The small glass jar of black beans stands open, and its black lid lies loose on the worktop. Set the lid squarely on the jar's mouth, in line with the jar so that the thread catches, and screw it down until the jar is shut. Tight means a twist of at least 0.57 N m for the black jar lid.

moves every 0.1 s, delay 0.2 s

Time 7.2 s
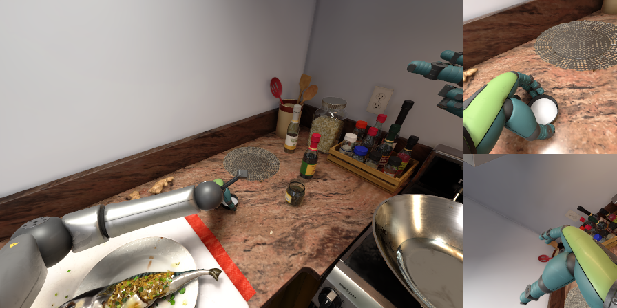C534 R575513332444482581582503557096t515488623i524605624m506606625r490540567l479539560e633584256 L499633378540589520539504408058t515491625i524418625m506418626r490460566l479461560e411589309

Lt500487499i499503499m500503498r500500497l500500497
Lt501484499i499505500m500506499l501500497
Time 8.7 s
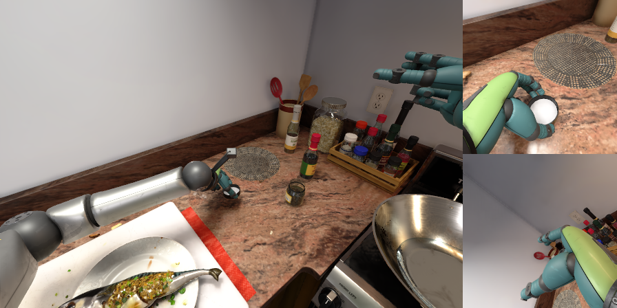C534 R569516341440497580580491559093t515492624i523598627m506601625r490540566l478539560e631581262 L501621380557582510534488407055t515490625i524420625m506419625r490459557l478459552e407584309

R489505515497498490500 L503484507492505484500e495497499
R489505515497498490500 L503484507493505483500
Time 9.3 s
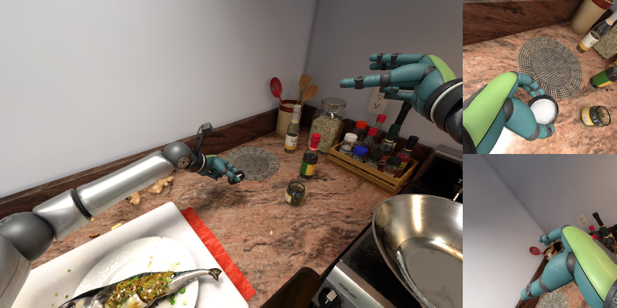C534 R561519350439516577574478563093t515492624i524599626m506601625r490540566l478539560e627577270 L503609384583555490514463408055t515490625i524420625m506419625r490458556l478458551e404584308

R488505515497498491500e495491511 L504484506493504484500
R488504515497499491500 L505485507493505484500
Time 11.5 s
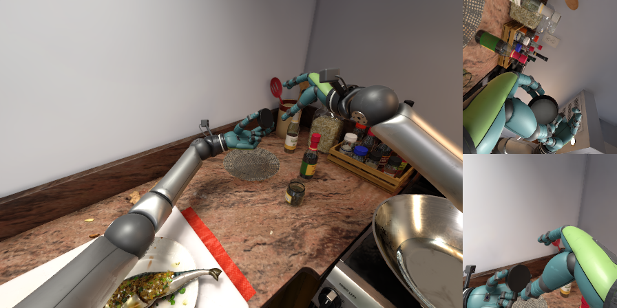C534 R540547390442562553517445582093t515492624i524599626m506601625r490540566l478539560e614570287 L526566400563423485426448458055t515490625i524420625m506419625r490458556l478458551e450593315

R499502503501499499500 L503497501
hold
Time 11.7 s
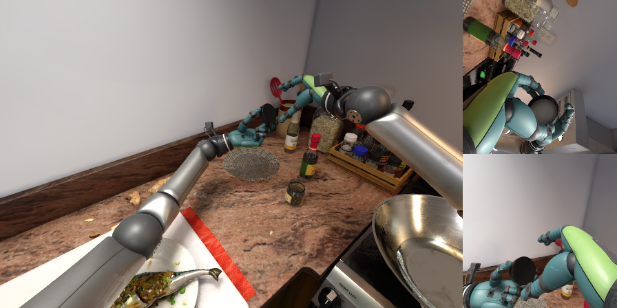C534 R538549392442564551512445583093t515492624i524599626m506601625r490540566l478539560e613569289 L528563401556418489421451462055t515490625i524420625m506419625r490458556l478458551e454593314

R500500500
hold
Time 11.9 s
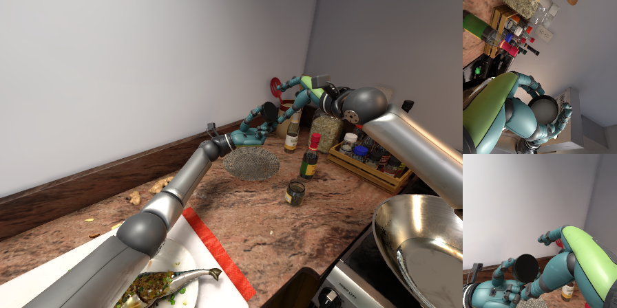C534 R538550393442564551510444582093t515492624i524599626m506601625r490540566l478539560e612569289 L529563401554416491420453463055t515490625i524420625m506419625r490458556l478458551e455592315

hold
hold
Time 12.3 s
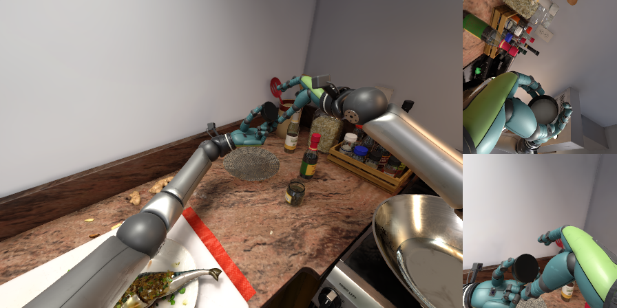C534 R538550393442564551510444582093t515492624i524599626m506601625r490540566l478539560e613569289 L528563401554416491420453463055t515490625i524420625m506419625r490458556l478458551e455592315

R489515511501501500500t500505500i500495499m500495500e491506506
R488516511t500504500m500496500
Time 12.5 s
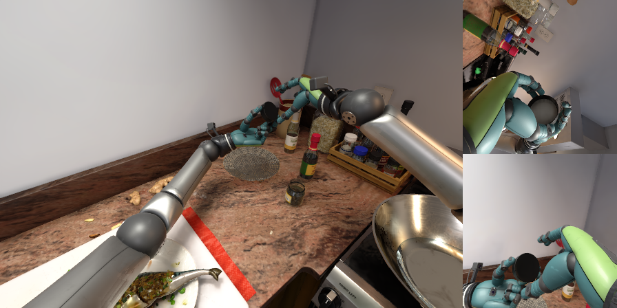C534 R537551394443564551511444582088t515495625i523597627m506599625r490540566l478539560e612569289 L528563401554416491420453463055t515490625i524420625m506419625r490458556l478458551e455592315

R490514509t500511501i500503500m500494500r500500499l501500499
R492510507t500502500i500501500m500498500r500501500l501500500
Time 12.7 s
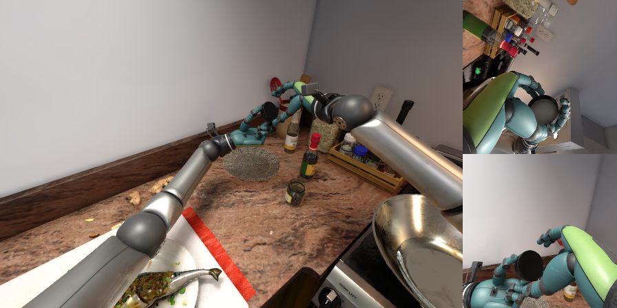C534 R535555397443564552511443582082t515498624i523593626m506596625r490540566l478539560e610571291 L528563401554416491420453463055t515490625i524420625m506419625r490458556l478458551e455592315

R495505504t500508501i500496500m500496500r500500499l500500499
R498502502t500516500i500488500m500492500r500500497l500500498
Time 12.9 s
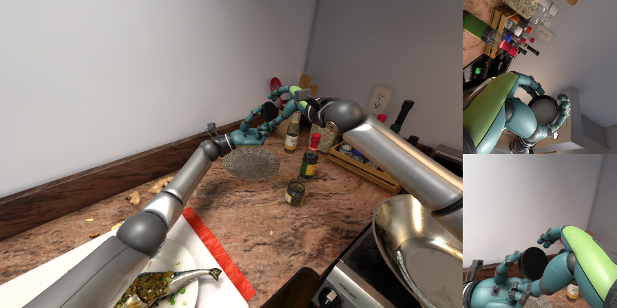C534 R532557398443564552511443582076t515503625i523595626m506593625r490540566l479539559e608572292 L528563401554416491420453463055t515490625i524420625m506419625r490458556l478458551e455592315

Rt500497499i500501499m500501500r500500501l500500501 Lt500484498r500499500
Ri500504499r500500501
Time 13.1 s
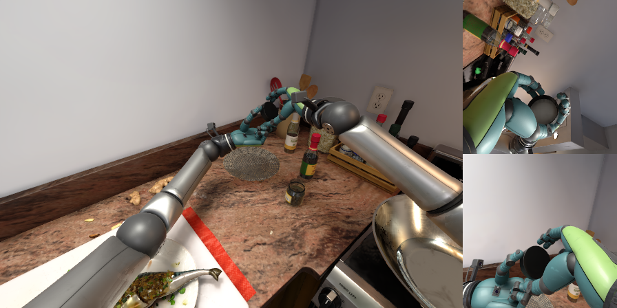C534 R532558399443564552511443582071t515505625i523592626m506591625r490540566l479539559e607573293 L528563401554416491420453463055t515490625i524420625m506419625r490458556l478458551e455592315

Rt500488499
Rt500495500
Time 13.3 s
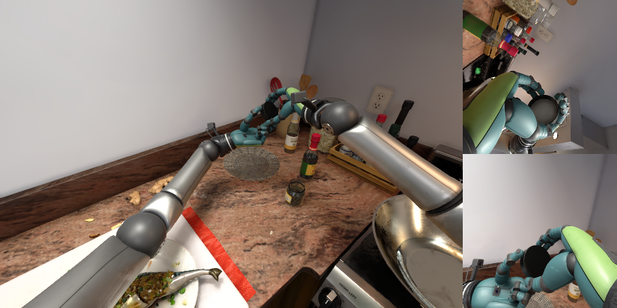C534 R532558399443564552511443582067t515508625i523589626m506589625r490540565l479539559e606573293 L528563401554416491420453463055t515490625i524420625m506419625r490458556l478458551e455592315

Rt500504500i500497500m500497500
R500500500500501500500t500512500i500491500m500491500
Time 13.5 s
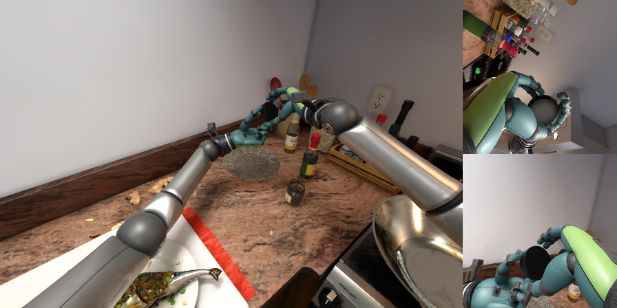C534 R532558399443564552511443582079t515499624i523593625m506593625r490540566l479539560e606573293 L528563401554416491420453463055t515490624i524420625m506419625r490457556l478458551e455592315

Ri500487500m500488500
Rt500511500i500487500m500488500
Rt500498500i500488500m500488500
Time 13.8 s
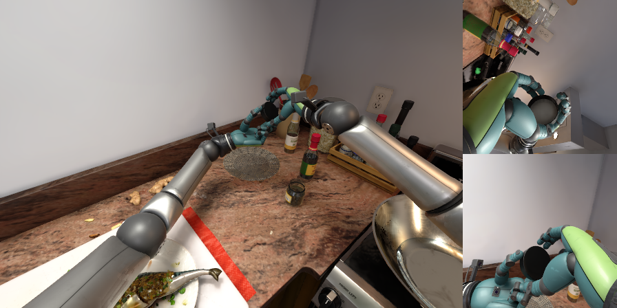C534 R532558399443564552512443582070t515505625i523590625m506590625r490540566l479539560e606573293 L528563401554416491420453463055t515490624i524420625m506419625r490457556l478458551e455592315

Rt500501500i500499500m501500500
Rt500508500i500498500m500499499r500500499l500500499
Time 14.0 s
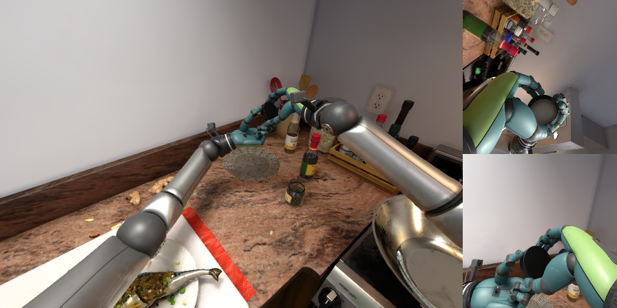C534 R532558399443564553512443581058t515509624i524582625m506582625r490540566l479539560e606573293 L528563401554416491420453463055t515490624i524420625m506419625r490457556l478458551e455592315

Rt501518499i499497500m500498499r500500497l501500497
Rt501520498i499493499m500493498
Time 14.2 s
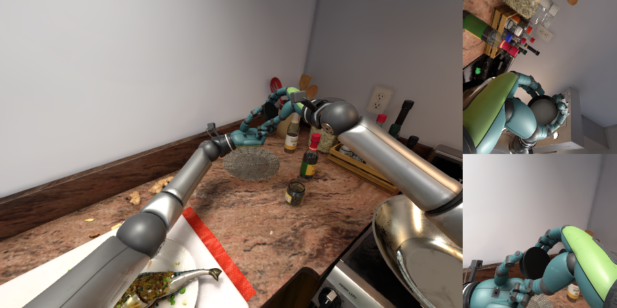C534 R532558399443563553512443581058t515507624i524580626m506579626r490540566l479539560e606573293 L528563401554416491420453463055t514490624i524420625m506419625r490457556l478458551e455592315

Rt501517498i499492499r500500497
Rt501518498i499489499m500490498r500500497l501500497
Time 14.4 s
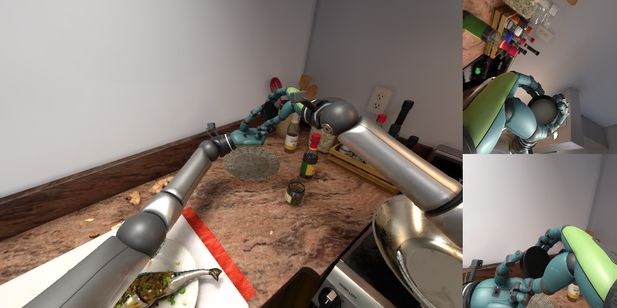C534 R532558399443564552512443581057t515510625i524581626m506581625r490540565l479539559e606573293 L528563401554416491420453463055t514490624i524420625m506419625r490457556l478458551e455592315

Lt501488499i500506499m500505499
R501500500i499490499r500500497 Lt500496500i500502500m500502500
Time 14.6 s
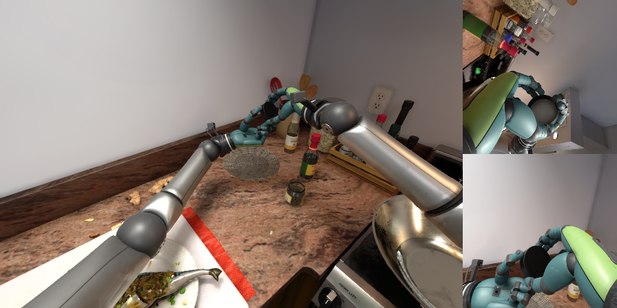C534 R532558399443564552512443582056t515511624i524582625m506581625r490540563l479539557e606573293 L528563401554416491420453463055t515490624i524420625m506419625r490457556l478458551e455592315

R501501499r500500497l500500498 L501501499t500501500i500499500m500499500
R502503499 L502503499t500501500i500499500m500499500
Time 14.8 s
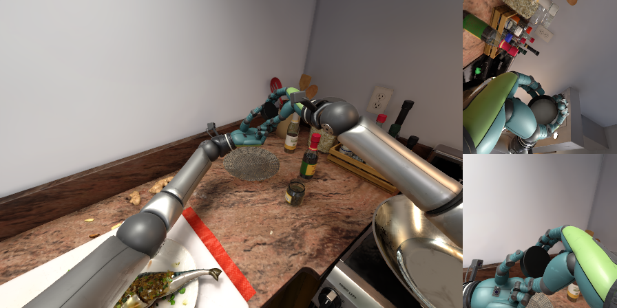C534 R532558399443564552512443581055t515511624i524581625m506581625r490540561l479539555e606573293 L528563401554416491420453463056t515490624i524420625m506419625r490457556l478458551e455592315

R502504498r500501497l500500498 L502504499t500502500i500498500m500498500
R503503498 L501505499t500502500i500498500m500498500
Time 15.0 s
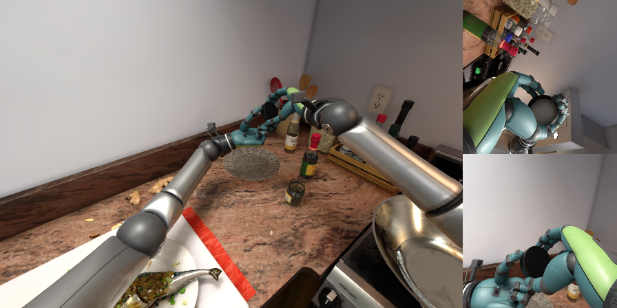C534 R532558399443564553512443581055t515511625i524581625m506581625r490540560l479539554e606573293 L529563401554416491420453463057t515491624i524419625m506418626r490457556l478458551e455592314

R504502497 L500506500t500505500i500493500m500494500r500501501l500501501
R506498494500499500500r499501499l500501499 L497509503t500510500i500488500m500489500r500501502l501503503
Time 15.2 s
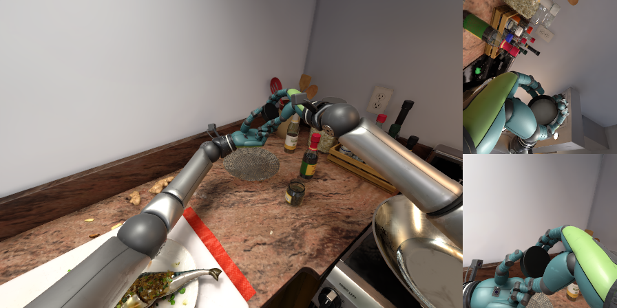C534 R532559399443564553512443581055t515511625i524581625m506581625r490540559l479539553e607574292 L529564401554416491420453463059t515492624i524418625m506417626r490457556l478458551e456593314

R509496492500499499500 L495510505501499501500t500514500i500484500m500485500r500502506l500501503
R510497492500497497500 L495511504503498504500i499490501m500487500r500501504l501502505
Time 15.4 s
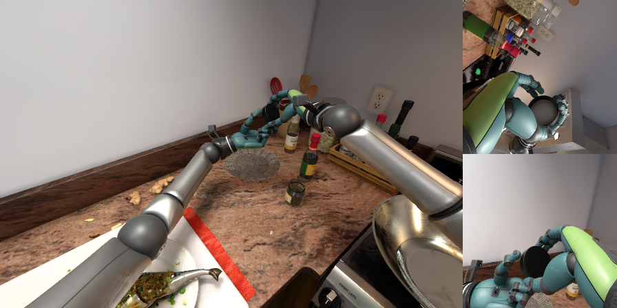C534 R533560398443564553512443581055t515511625i524581625m506581625r490540557l479539552e608574291 L529565401554416491420453463063t515494624i524416625m506415626r490457556l478458551e456593314

R509502492500495495500r500502499l500501499 L497512502504497508500i500493500r500502504l501501504
R508508493500493492500 L501512499507496511500r500502503l500500502e485504500
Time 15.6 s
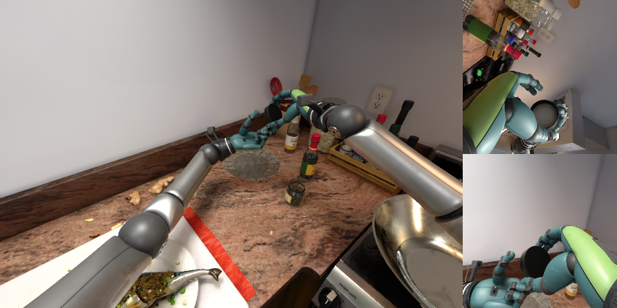C534 R535559396443564552511443581055t515511625i524581625m506581625r490541557l479540552e610574290 L528567402554417491421453462081t514502625i524406626m506406626r490459558l478460553e456592315

R507513494499491490500 L504511496509495514500r500501503l500500502
R506516495499490490500 L506510494509494516500
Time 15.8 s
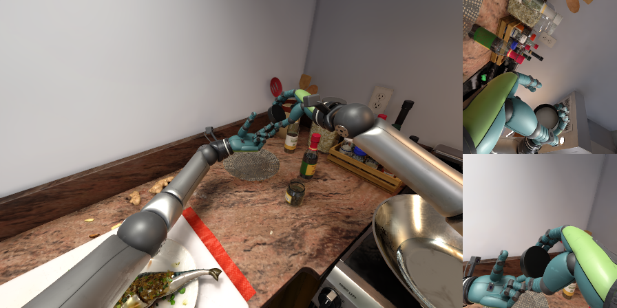C534 R537559395444566550506443582055t515511625i524581625m506581625r490541557l478541552e612572288 L527570402559420489424449459093t514508624i524400626m506399626r490459561l479461556e455592315

R506515495500490490500 L506510493509494515500r500500502l501501503
R507516495499490490500 L506510493510494515500r500499502l501500502
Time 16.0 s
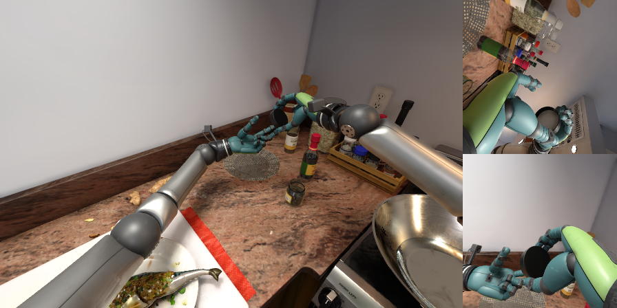C534 R539562393446570546496443582055t515511625i524581625m506581625r490543556l478541551e615569287 L529573401568428486431445453094t514508624i524399626m506399626r490461563l478460557e451593315

R507516495499490489500e504492498 L506510493510494516500
R506516495499490489500e502495499 L506510493509494516500
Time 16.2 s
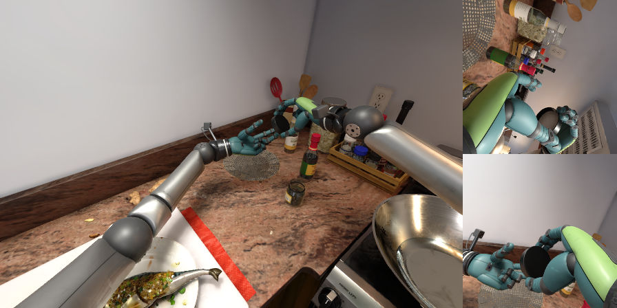C534 R540566392448574542486444582055t515511625i524581625m506581625r490543556l478541551e616567286 L530575400576437485440441446094t514508624i524399626m506399626r490461564l478461558e447595314

R505516495500490489500 L506509493509494515500
R506516495500489490500 L507509493510494515500
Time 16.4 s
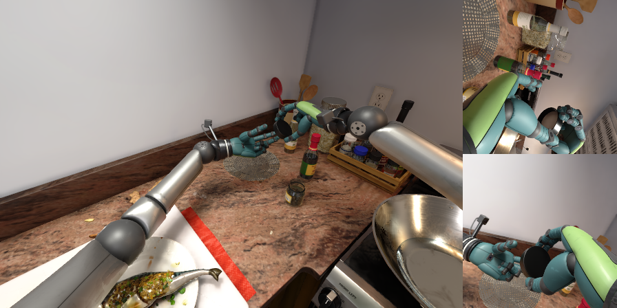C534 R542570391451579538475446581055t515511625i524581625m506581625r490543556l478541551e617565285 L532578398584448484450439438094t514508624i524399626m506399626r490460566l479461559e442596313

R506516494499489490500 L507509492510494515500
R506516495499490490500 L507509492509494515500
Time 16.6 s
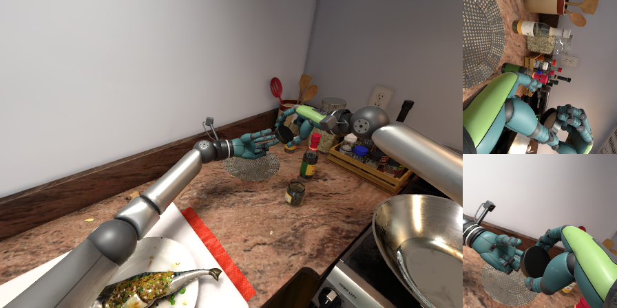C534 R543573389455583534465449578055t515511625i524581625m506581625r490543556l478541551e617565285 L534580397590459485461438432094t514508624i524399626m506399626r490460566l479461560e438596313

R505517495499490489500 L507510492509494516500
R507516496498490490500 L507511493510495516500
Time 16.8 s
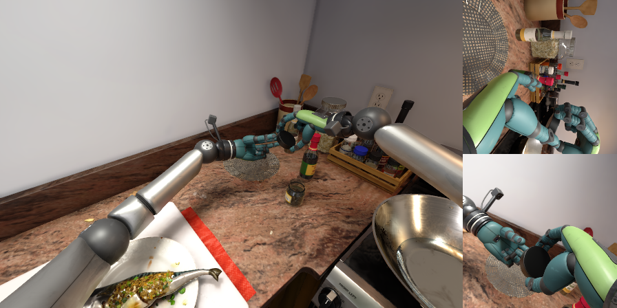C534 R545577388459586530455452575055t515511625i524581625m506581625r490543556l478541551e617566285 L535583395595471487471440426094t514508624i524399626m506399626r490460566l479461560e434595313

R507515496497489491500 L507512493511496515500e487478506
R508515497496489491500 L505516493512498514500
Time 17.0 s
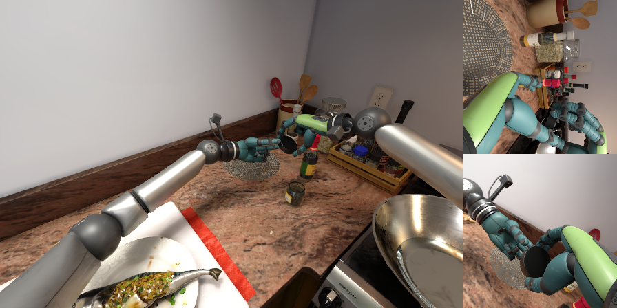C534 R546581387464589527446457572055t515511625i524581625m506581625r490543556l478541551e616567286 L537585393598483489481442421094t514508624i524399626m506399626r490460566l479461560e430591314

R507514497496489491500 L503519493513501513500
R507514497497489490500 L502523492514503512500
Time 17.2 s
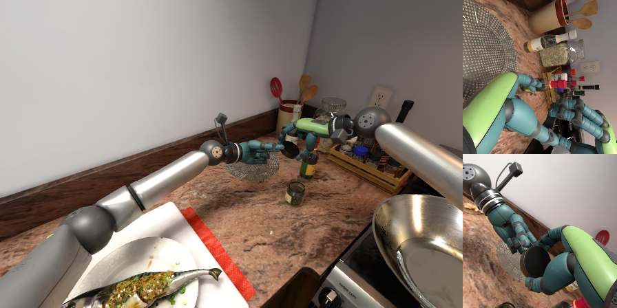C534 R548584386468592522437462568055t515511625i524581625m506581625r490543556l478541551e615567287 L539589392600495492490447416094t514508624i524399626m506399626r490460566l479461560e428587316

R508515497497490491500 L502524493514504511500
R508515497496490491500 L502525493514505511500
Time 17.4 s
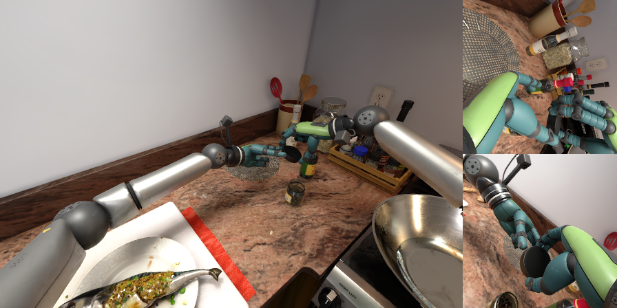C534 R550587385473595516429469564055t515511625i524581625m506581625r490543556l478541551e613567289 L539593390599506491495455411094t514508624i524399626m506399626r490460566l479461560e426585316

R507515497496489491500 L502525493515505511500
R506516496496489491500 L502526492515505511500
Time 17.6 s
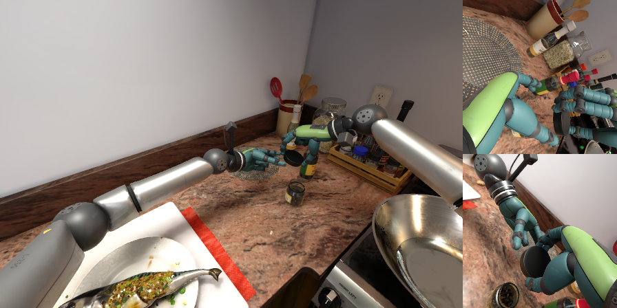C534 R551591384479597513423475558055t515511625i524581625m506581625r490543556l478541551e612567290 L540599389598515489495465407094t514508624i524399626m506399626r490460566l479461560e426586316

R507518496496489491500e490495508 L502527492515505511500e500502499
R507521497497490491500 L502528493514505510500
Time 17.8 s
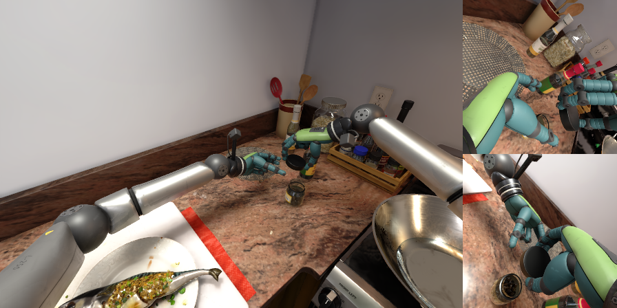C534 R553594383484598508417482552055t515511625i524581625m506581625r490543556l478541551e609566292 L540605387596525488494475403094t514508624i524399626m506399626r490460566l479461560e426587315

R507523498497491492500 L501528493513504510500
R505520498497493494500 L501522494509503508500
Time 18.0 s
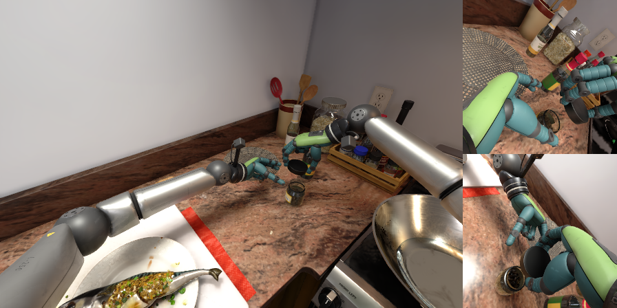C534 R555598382490599504412490546055t515511625i524581625m506581625r490543556l478541551e607565294 L540611385593534487492485401094t514508624i524399626m506399626r490460566l479461560e426588315

R503513498498495496500 L501515496506502505500
R501507499 L500507499
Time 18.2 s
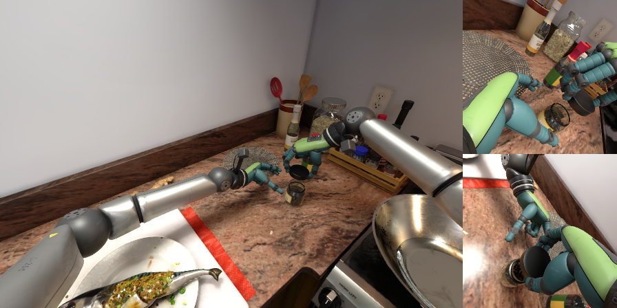C534 R557603382496600501408496539055t515511625i524581625m506581625r490543556l478541551e605566295 L540617384590542488490495401094t514508624i524399626m506399626r490460566l479461560e427589314

hold
hold
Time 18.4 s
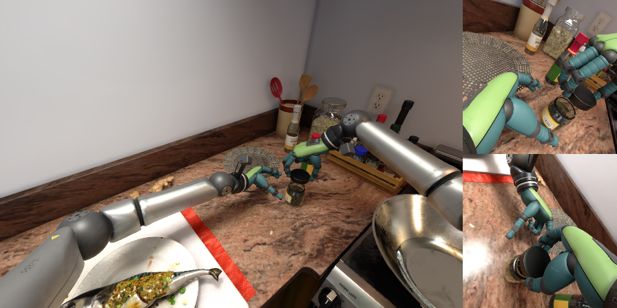C534 R558606381499600500407500536055t515511625i524581625m506581625r490543556l478541551e603566296 L540621383588547489488500401094t514508624i524399626m507398626r490460566l479461560e427590314

L500502500499500500500
Lm497501500
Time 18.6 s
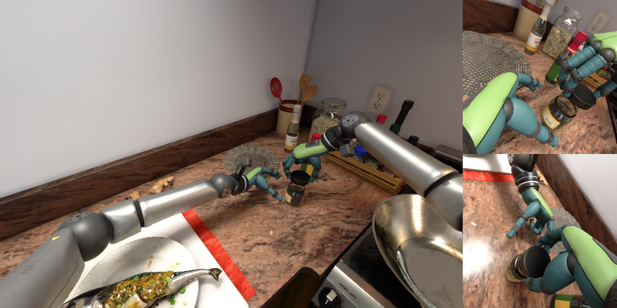C534 R558607381500600500406500535055t515511625i524581625m506581625r490543556l478541551e603566296 L541621383588547489488501401094t514508624i524399626m508398626r490460566l479461560e427591314

Lm497501499
Rt502518498l500501500
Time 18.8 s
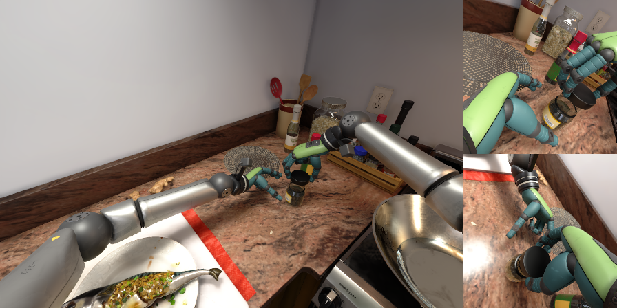C534 R558607381500600500406500535055t515511625i524581625m506581625r490543556l478541551e603566296 L541621383588547489488501401094t514508624i524399626m508398626r490460566l479461560e427591314

hold
L501503500t501497500i500503500m498504500
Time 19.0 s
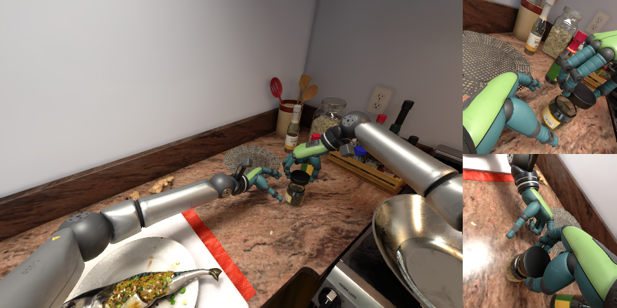C534 R558607381500600500406500535055t515511625i524581625m506581625r490543556l478541551e603566296 L541621383588547489488501401094t514508624i524399626m507399625r490460566l479461560e427591314

L506507500t501496500i500504500m499505501
L512511499t500496500
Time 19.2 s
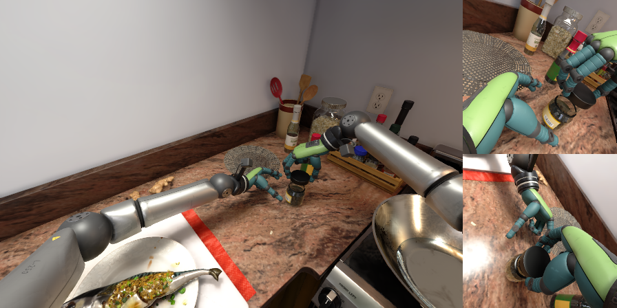C534 R558607381500600500406500535055t516510625i524581625m506581625r490543556l478542551e603566296 L541621383588547489488501401094t514508624i524399626m507399625r490460566l479461560e427591314

L518515498t500499500i500499500m500502501
L522515497t500495501i500501500m500503500r500500499l500500499
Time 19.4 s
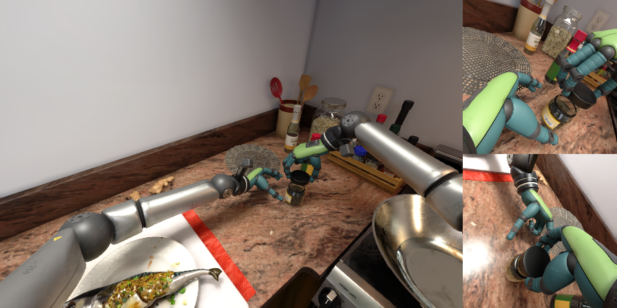C534 R558607381500600500406500535055t516510625i524581625m506581625r490543556l478542551e603566296 L542622383588547489488501401088t515505625i524402626m507402625r490460566l479461560e428591314

L521512497t500489502i499505501m499506500r500500497l500500497
R500500500 L519508498t500485502i499508501m499508500
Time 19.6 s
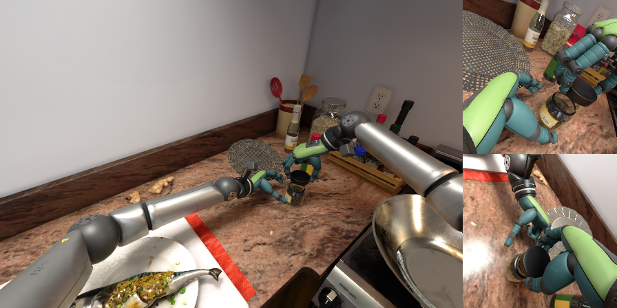C534 R558607381500600500407500535055t516510625i524581625m506581625r490543556l478542551e603566296 L546625382588547489487500401085t515503625i524402626m507404626r490460566l479461560e432593314

L515504498t500488501r500500497
L511503498499500500500t500507498i500498499m500495500r500500503l500500502
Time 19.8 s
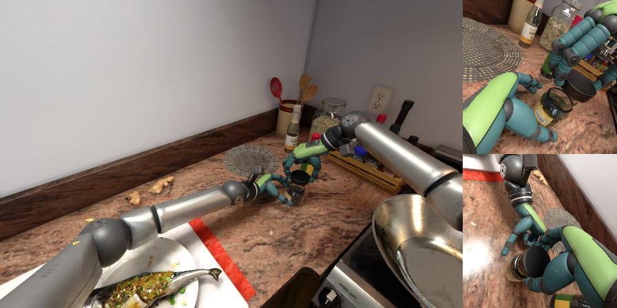C534 R558607381500600500407500535055t516510625i524581625m506581625r490543556l478542551e603566296 L550628382587547489488500401079t515500625i524404626m507406625r490460565l479461558e437595313

L506502500t500512498r500500502l500500502
Lr500500502
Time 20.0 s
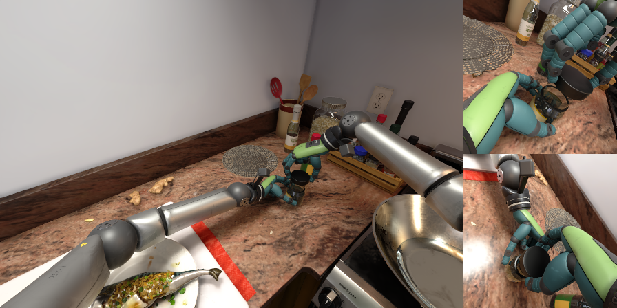C534 R558607381500600500406500535055t516510625i524581625m506581625r490543556l478542551e603566296 L554629381588547489488500401065t515490627i523409627m506411626r490460563l479461557e440596313

Lr500500501l500500501
hold
